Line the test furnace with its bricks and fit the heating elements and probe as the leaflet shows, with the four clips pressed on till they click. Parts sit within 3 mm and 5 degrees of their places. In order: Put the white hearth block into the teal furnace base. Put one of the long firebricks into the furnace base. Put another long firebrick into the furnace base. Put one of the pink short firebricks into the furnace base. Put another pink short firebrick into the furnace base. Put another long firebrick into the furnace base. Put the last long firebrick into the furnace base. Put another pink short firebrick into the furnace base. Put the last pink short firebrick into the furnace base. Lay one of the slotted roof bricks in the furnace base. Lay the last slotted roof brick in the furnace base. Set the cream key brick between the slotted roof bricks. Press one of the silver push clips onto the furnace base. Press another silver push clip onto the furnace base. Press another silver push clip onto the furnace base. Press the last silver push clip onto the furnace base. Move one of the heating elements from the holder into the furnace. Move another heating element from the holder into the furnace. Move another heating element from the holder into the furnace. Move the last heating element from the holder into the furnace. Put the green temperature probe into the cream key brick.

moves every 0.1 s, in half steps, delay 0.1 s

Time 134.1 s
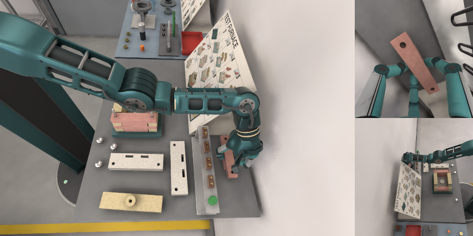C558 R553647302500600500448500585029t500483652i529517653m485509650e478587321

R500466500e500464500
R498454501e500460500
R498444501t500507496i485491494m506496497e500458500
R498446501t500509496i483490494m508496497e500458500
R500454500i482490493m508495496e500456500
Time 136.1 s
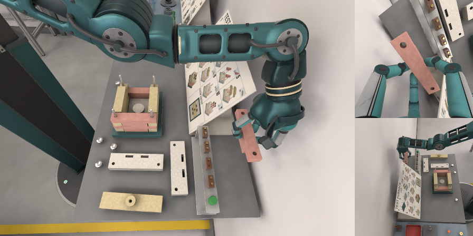C558 R553604302500600500448500585027t500484651i529517653m486508650e478546321

R498470501e500458500
R500482500e500472500
Re500490500
hold
hold
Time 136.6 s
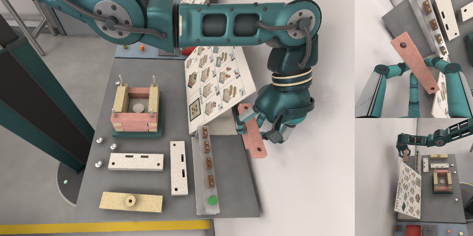C558 R553599302500600500448500585027t500484651i529517653m486508650e478538321

hold
R498498501
R494498499500510500500
R487500494500526500500
R477498486500544500500
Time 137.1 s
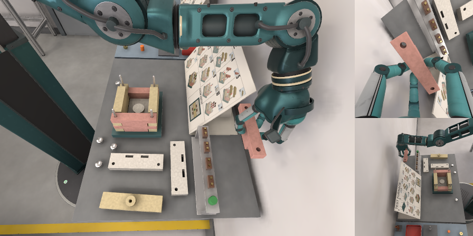C558 R552598302500600500452500588027t500484651i529517653m486508650e478539321

R464498480500562500500
R456498478500574500500
R448500478500580500500
R447500479500580500500
R447500479501580502500
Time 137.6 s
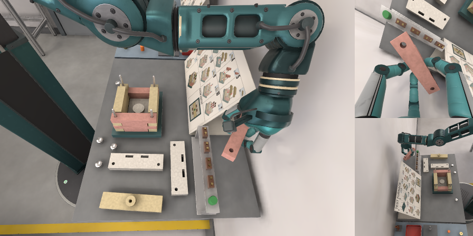C558 R542599297501600500510500600027t500484651i529517653m486508650e478539320

R458500479501580497500
R479500478500578488500
R499504477500574478500
R517504475501574471500
R525506477503572467500
